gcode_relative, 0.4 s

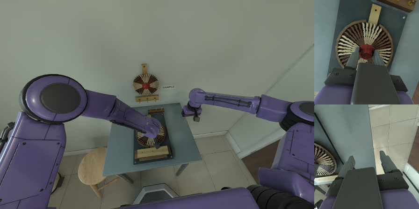R 491 -263 893, 0 0 -100, 1 -100 0, 77. L 465 -13 853, 42 1 -91, 8 -100 3, 44. Base. Camera 129 -11 1461, 68 -9 -73, -13 -99 0

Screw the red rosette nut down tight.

T2 G91 G1 X2.9 Y0.7 Z-0.3 A-3.0 B14.5 C18.5 S43.7
